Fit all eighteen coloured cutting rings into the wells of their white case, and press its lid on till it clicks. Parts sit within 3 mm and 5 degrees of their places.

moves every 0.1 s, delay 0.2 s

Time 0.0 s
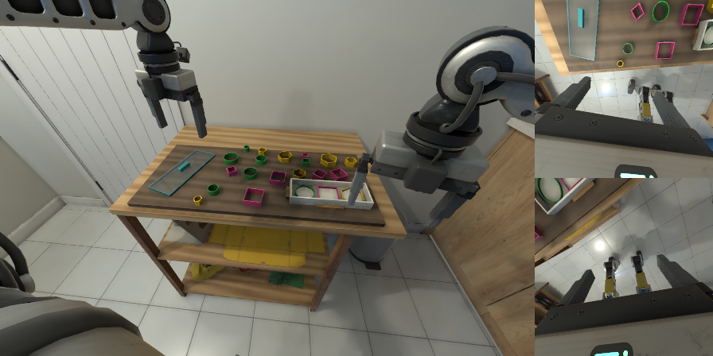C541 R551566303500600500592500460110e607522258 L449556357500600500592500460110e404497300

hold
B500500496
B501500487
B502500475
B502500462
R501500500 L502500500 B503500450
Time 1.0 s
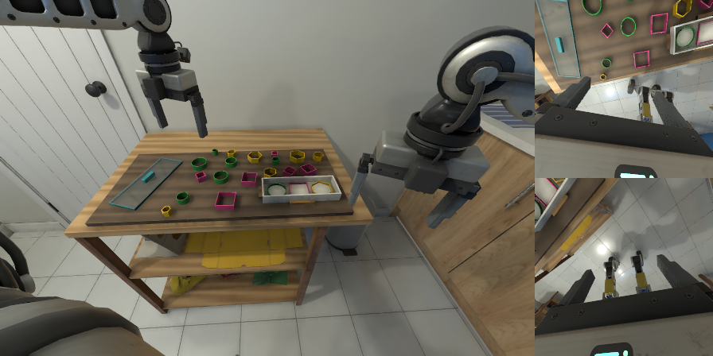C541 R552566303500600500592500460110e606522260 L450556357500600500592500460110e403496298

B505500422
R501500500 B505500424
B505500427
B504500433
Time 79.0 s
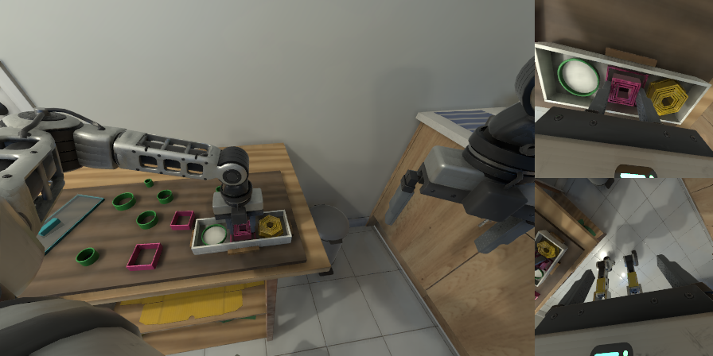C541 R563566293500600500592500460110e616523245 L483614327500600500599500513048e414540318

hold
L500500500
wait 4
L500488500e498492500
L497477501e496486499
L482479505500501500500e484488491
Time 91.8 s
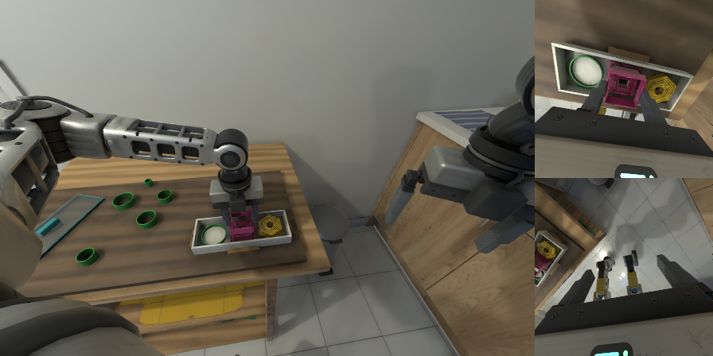C541 R563565293500600500592500460110e616523245 L484605327500600500599500513057e413536317

L500509500
L500510500
L500511500
L500511500
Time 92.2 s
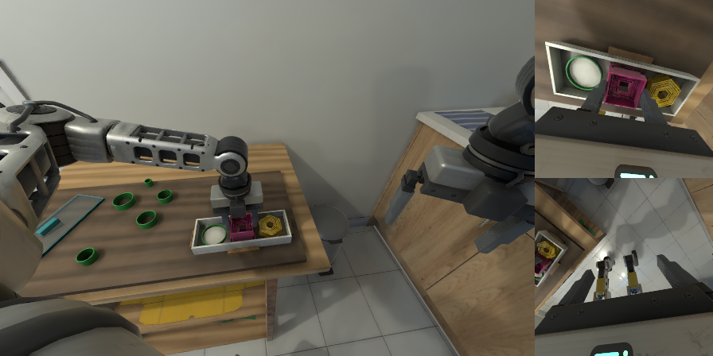C541 R563565293500600500592500460110e616523245 L483609327500600500599500514057e413538317

L500509500
L500507500
L500504500500500500510
L500502500500500500505
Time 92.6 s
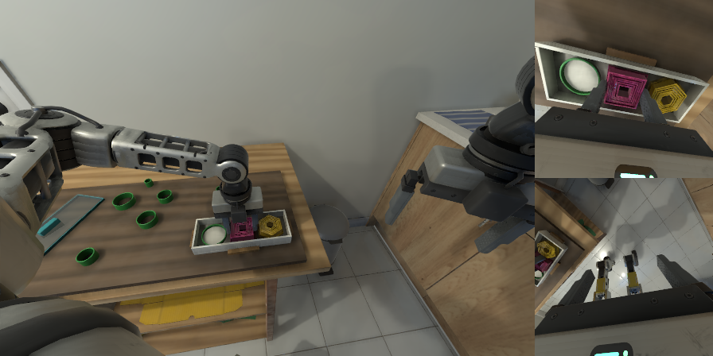C541 R563565293500600500592500460110e616523245 L483613326500600500599500514057e414540317

hold
hold
hold
hold
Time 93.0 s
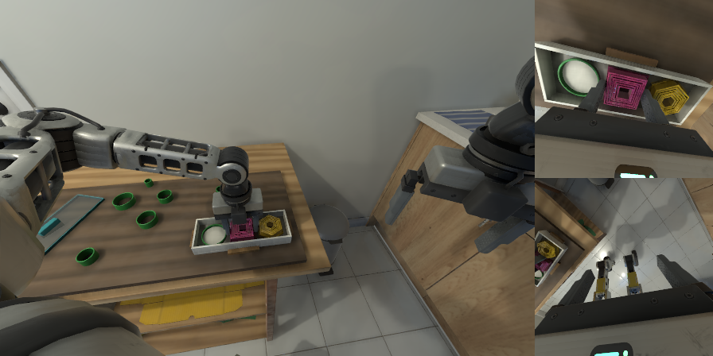C541 R563565293500600500592500460110e616523245 L483614326500600500599500514062e414540318

L501487500
L498476502
L482480511
L464491520500500500476
L454498526e470492479
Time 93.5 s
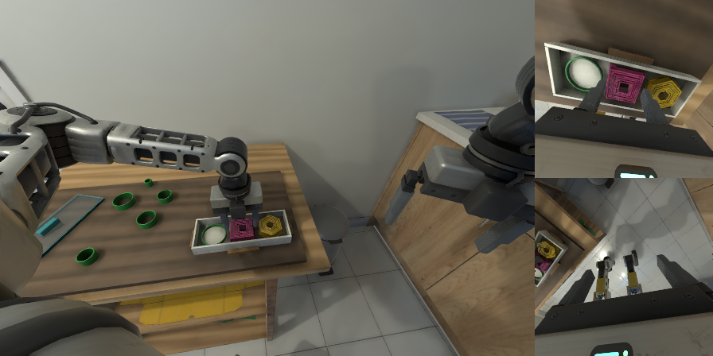C541 R563566293500600500592500460110e616523245 L482608327500600500599500514062e413538317

L452499527
L452499528
L451500528
L451500528
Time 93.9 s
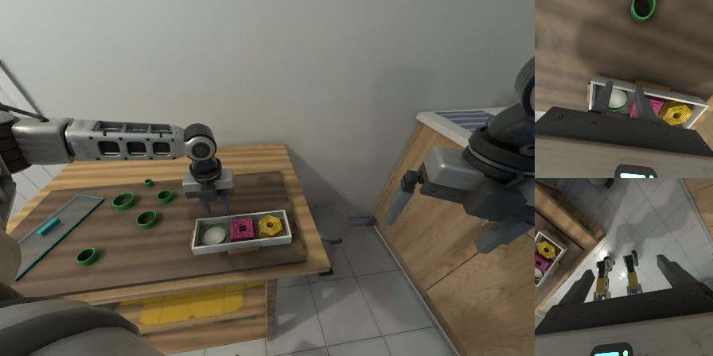C541 R563566293500600500592500460110e616523245 L463607338500600500599500514038e401535309

L451500527
L452500527
L452500528
L452500528
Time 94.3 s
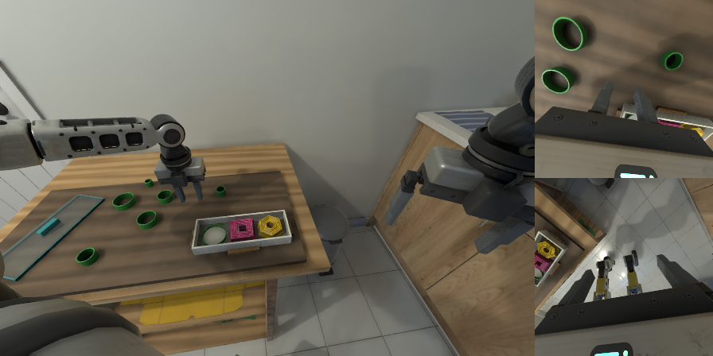C541 R563566293500600500592500460110e616523245 L442607350501600500599500514038e393535301

L451500528
L452500528
L452500527e504499506
L453501527e508499509
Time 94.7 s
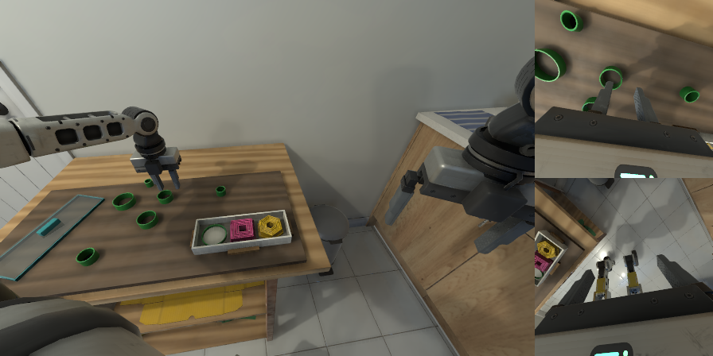C541 R563566293500600500592500460110e616523245 L421607362501600500599500514038e391535299

L455501526e511501512
L464503521
L474504515
L486505509
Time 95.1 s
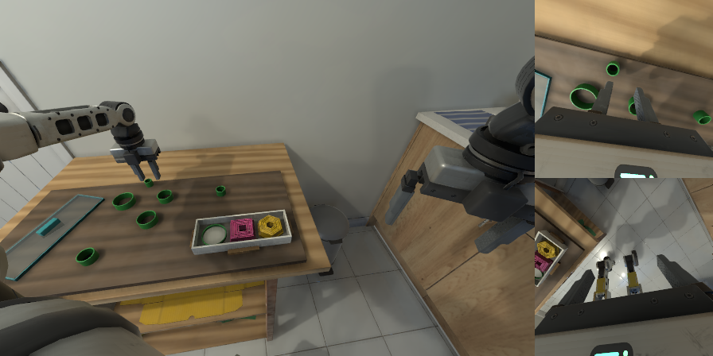C541 R563565293500600500592500460110e616523245 L402607373501600500599499514038e395535303

L495507503
hold
L500502500
hold
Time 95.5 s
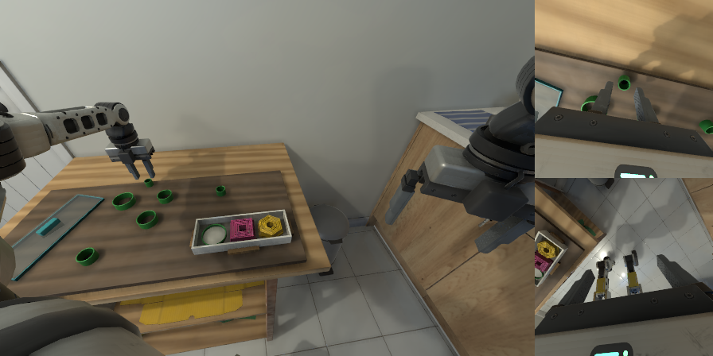C541 R563565293500600500592500460110e616523245 L397609376500600500599500514038e398537306

hold
L501505501
L501511501
L500515501
L500515500
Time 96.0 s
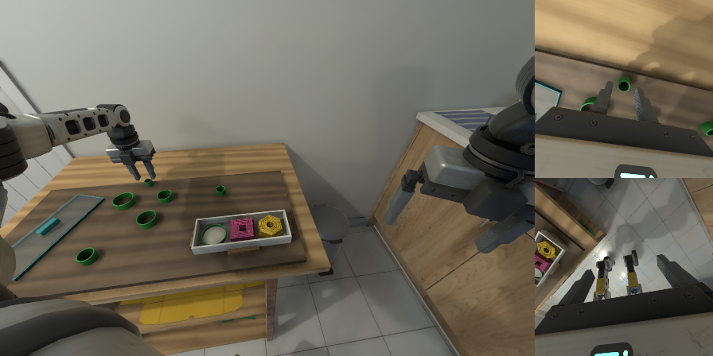C541 R563565293500600500592500460110e616523245 L397611376500600500599500514038e399537307

L500510500
hold
hold
L500500500500500501481
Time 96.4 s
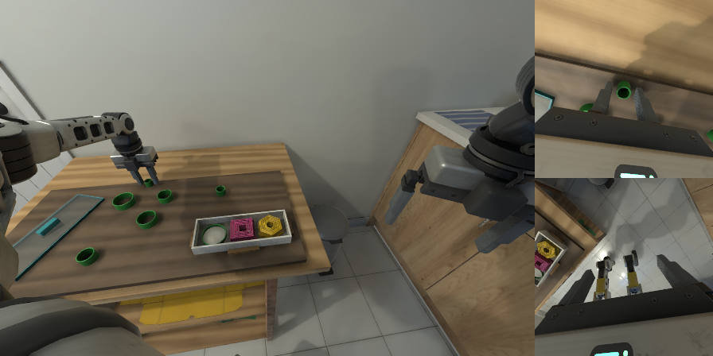C541 R563565293500600500592500460110e616523245 L397616376500600500599500514038e400539308

hold
hold
hold
L500498500
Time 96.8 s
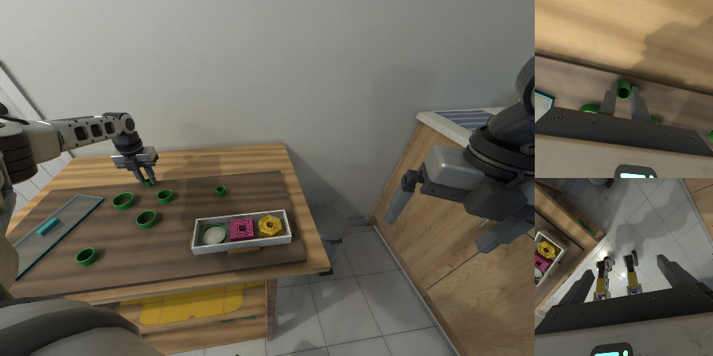C541 R563565293500600500592500460110e616523245 L397616377499600500599501514023e400539308

L500486500500500500495
L502474498
L513470489
L526473480
L537483472
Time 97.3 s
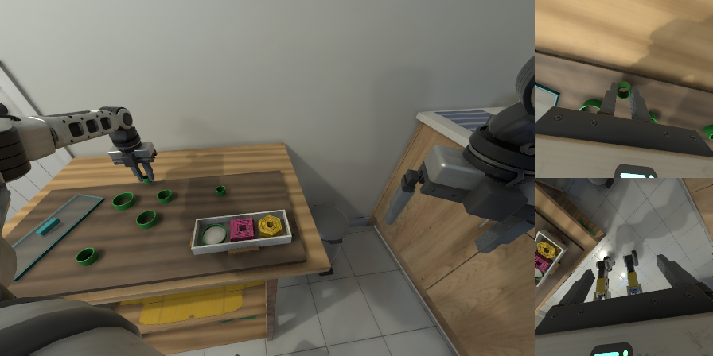C541 R563565293500600500592500460110e616523245 L397610376499600500599501514023e398537306

L542494468500500499500
L545500466
L545501465
L545501465
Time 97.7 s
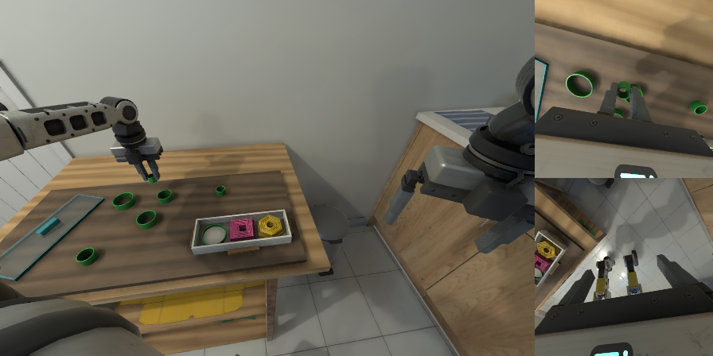C541 R563565293500600500592500460110e616523245 L411603366499600501599501514023e390534298

L545501465
L545501465
L545501465e502498505
L544500466e505497510
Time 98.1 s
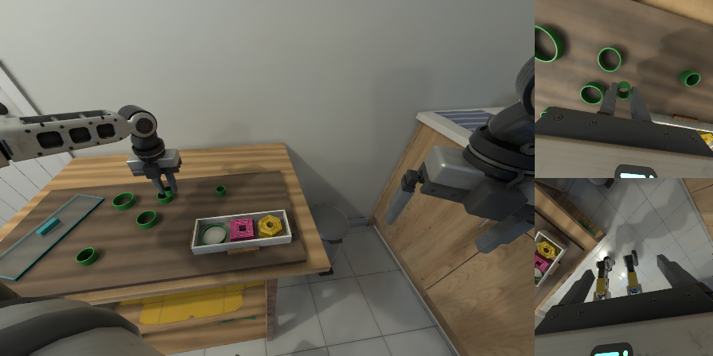C541 R563565293500600500592500460110e616523245 L430603351499600501599501514023e388534294

L544500467
L543501467
L541501468
L534500474
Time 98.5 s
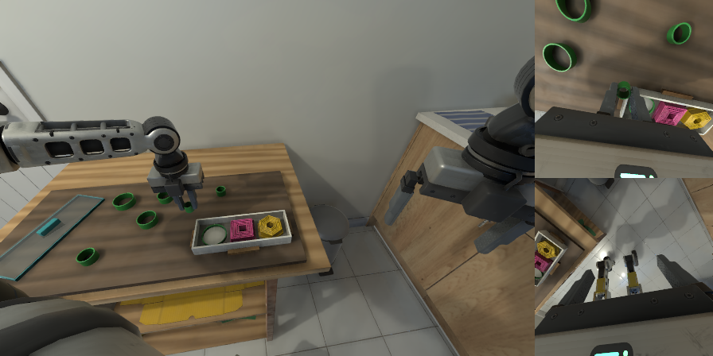C541 R563566293500600500592500460110e616523245 L449603336500600501599500514023e390533297

L525500481
L513502490
L504505497
L500505500
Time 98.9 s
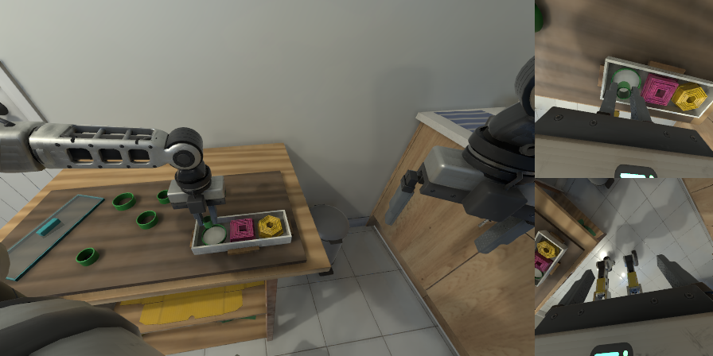C541 R563566293500600500592500460110e616523245 L463603325500600500599500514023e396535304

L500504500
L500502500500501500500
hold
hold
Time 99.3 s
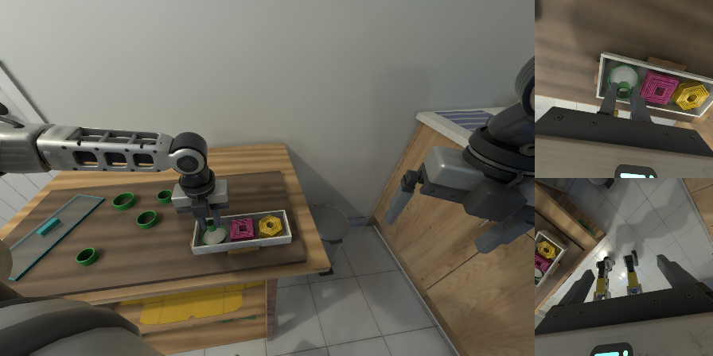C541 R563566293500600500592500460110e616523245 L465605324500600500599500514023e397535305

L499506500
L499512500
L500515500
L500514500
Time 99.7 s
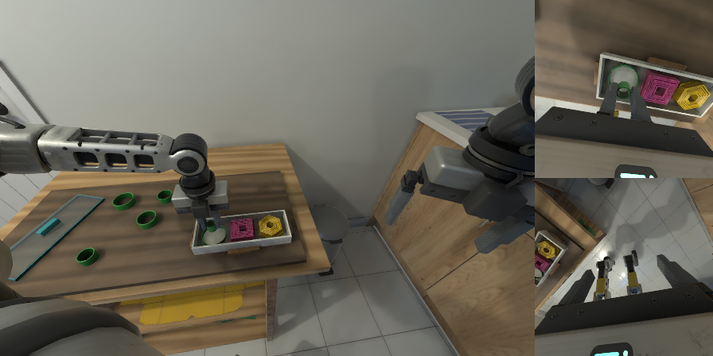C541 R563566293500600500592500460110e616523245 L465606324500600500599500513023e397536305

L500513500
L500511500
L500507500
L500504500500500500510
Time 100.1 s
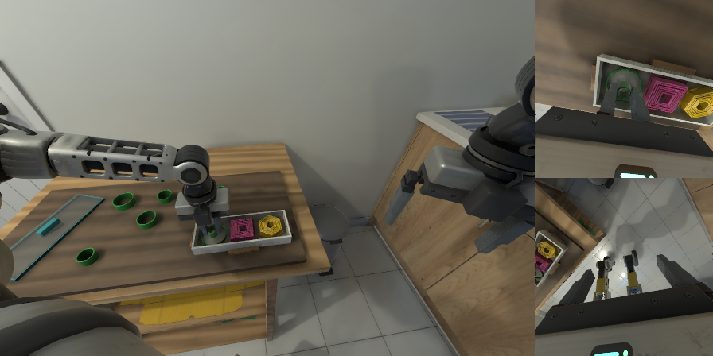C541 R563566293500600500592500460110e616523245 L464612324500600500599500513023e398537306

L500502500500500500508
hold
hold
hold
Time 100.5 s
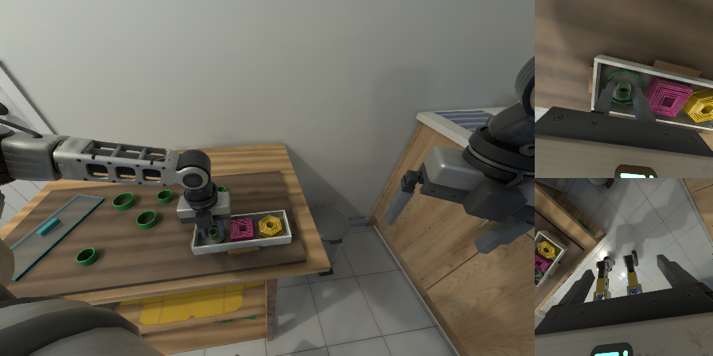C541 R563566293500600500592500460110e616523245 L464614324500600500599500513031e398538306

hold
L500487500
L500476503
L499479517
L498490533500500500514e505494506
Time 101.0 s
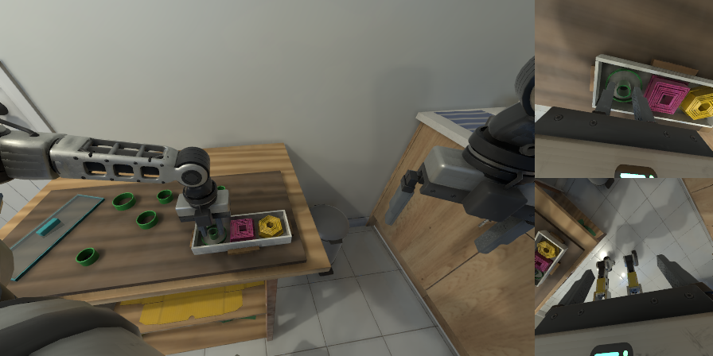C541 R563566293500600500592500460110e616523245 L464611324500600500599500513031e398538306

L497497544e510496510
L496500546e513497512
L496500546e514500512
L497500547
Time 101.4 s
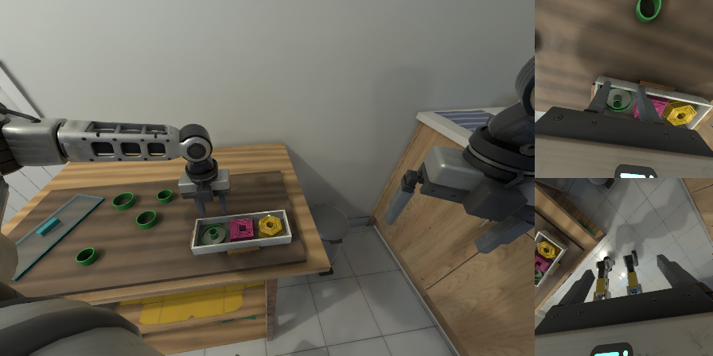C541 R563566293500600500592500460110e616523245 L463607338500600500599500513045e399535307

L497502545
L497502541
L497503532
L498503523
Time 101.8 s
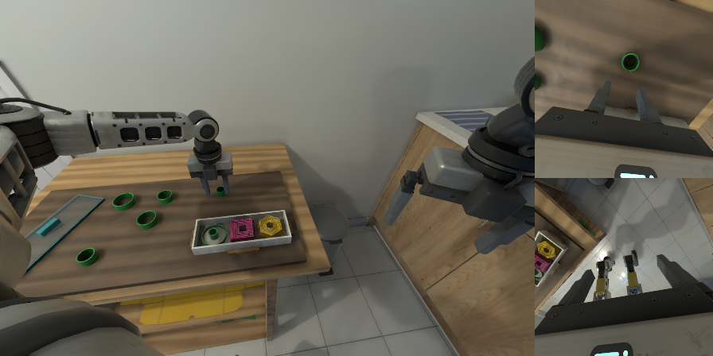C541 R563566293500600500592500460110e616523245 L462607358500600500599500513045e406536313

L499505513
L500506504
L500505500
hold
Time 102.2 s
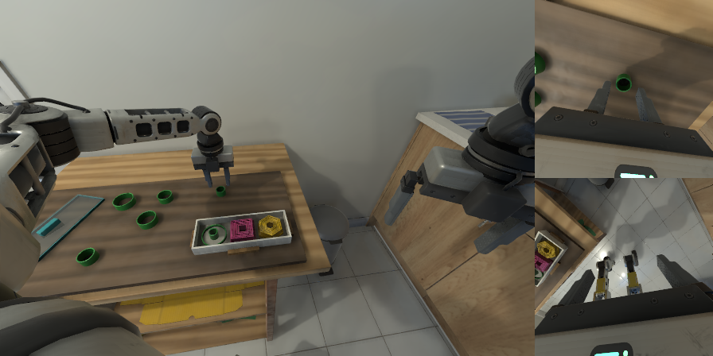C541 R563566293500600500592500460110e616523245 L461609366500600500599500513045e412537316

hold
hold
L500506499
L500511499
L500515500
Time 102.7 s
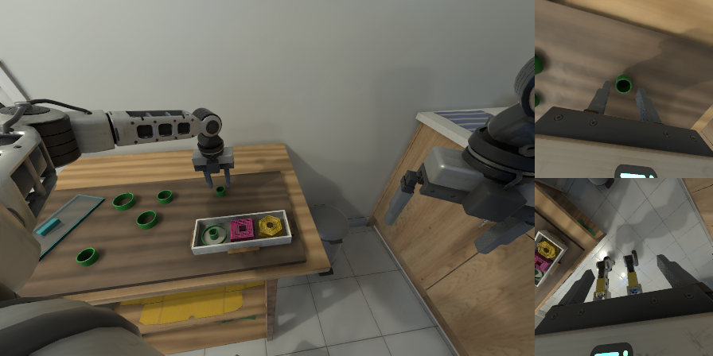C541 R563566293500600500592500460110e616523245 L462610366500600500599500513045e412538317

L500514500
L499510500
hold
L500500500
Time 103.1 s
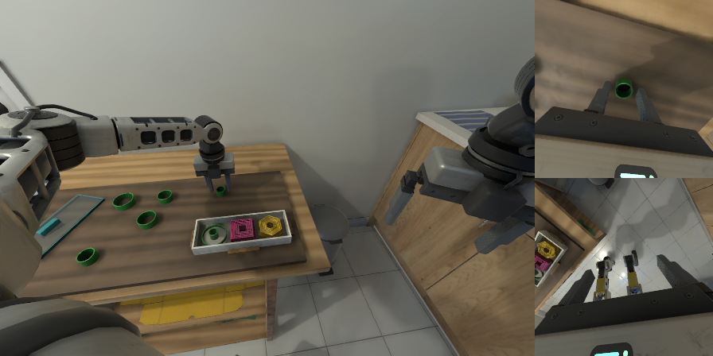C541 R563566293500600500592500460110e616523245 L461615366500600500599500513045e413540317

L500500500500500500481
L500500500
hold
hold
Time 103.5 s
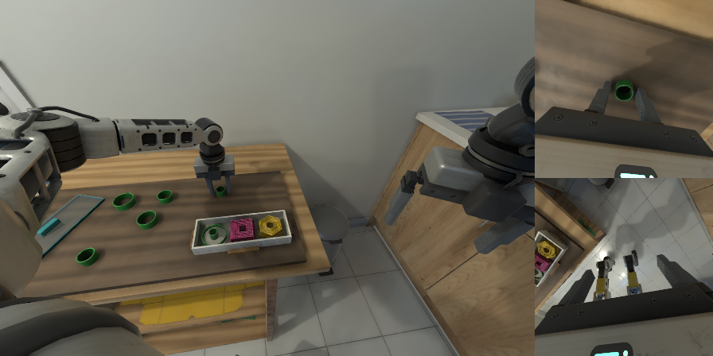C541 R563566293500600500592500460110e616523245 L461616366500600500599500513031e413540317

L500498500500500500495
L500486500
L501474498e496488499
L502470486e488485494
L502474472
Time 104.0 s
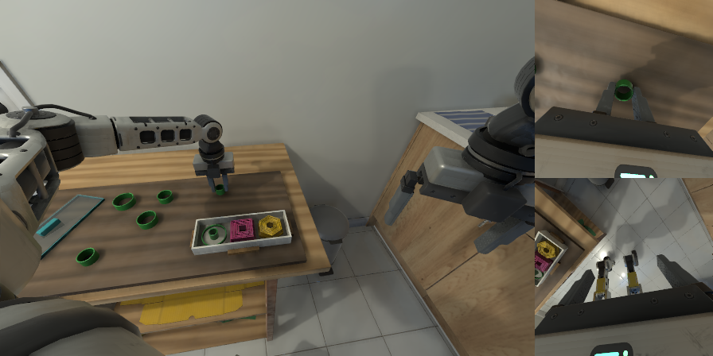C541 R563566293500600500592500460110e616524245 L461613366500600500599500513030e412540317

L502484461
L503492455
L504499452
L504500452
